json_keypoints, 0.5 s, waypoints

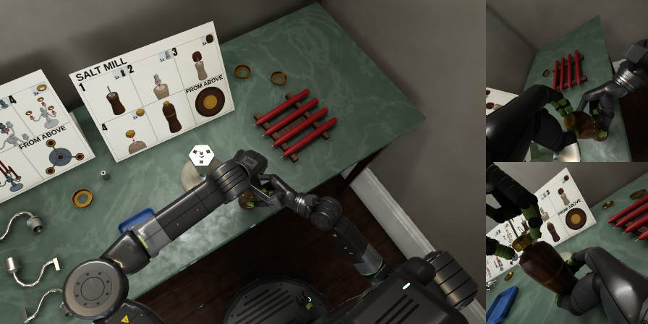R 436 -55 62, 32 88 -34, 94 -34 0, 38, tips 14 21 124, 24 73 126, 6 74 125, -10 43 56, -22 42 51. L 437 -52 175, 1 2 -100, -49 87 1, 30, tips 15 -24 124, 23 -69 126, 6 -69 126, -10 -40 66, -22 -39 59. Base. Camera 170 187 1055, 33 -25 -91, -50 -86 6
{"right": {"points": [397.7, -160.8, 102.4, 409.2, -44.8, 61.9, 463.5, -64.6, 61.7], "thumb": [14.5, 20.6, 124.2], "index": [23.9, 72.6, 125.6], "middle": [5.6, 74.3, 125.2], "ring": [-10.3, 43.0, 56.1], "little": [-22.2, 42.1, 51.0]}, "left": {"points": [435.8, -53.4, 294.8, 424.7, -29.8, 175.1, 448.9, -73.2, 174.6], "thumb": [15.1, -24.5, 124.2], "index": [23.4, -68.9, 125.6], "middle": [6.1, -69.5, 125.5], "ring": [-9.9, -40.2, 65.8], "little": [-21.6, -39.3, 59.3]}, "base": [0.0, 0.0, 0.000]}

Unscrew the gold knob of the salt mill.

{"right": {"points": [397.7, -160.6, 102.0, 416.2, -47.1, 61.6, 456.7, -61.9, 61.6], "thumb": [16.6, 55.3, 113.0], "index": [21.6, 54.1, 120.4], "middle": [5.1, 57.3, 119.8], "ring": [-10.6, 42.5, 55.6], "little": [-21.8, 42.1, 51.1]}, "left": {"points": [439.0, -54.6, 294.4, 449.1, -30.9, 174.6, 428.9, -76.2, 174.2], "thumb": [14.5, -25.1, 124.2], "index": [23.3, -68.9, 125.6], "middle": [6.1, -69.4, 125.6], "ring": [-9.9, -40.3, 66.1], "little": [-21.4, -39.2, 58.7]}, "base": [0.0, 0.1, 0.000]}
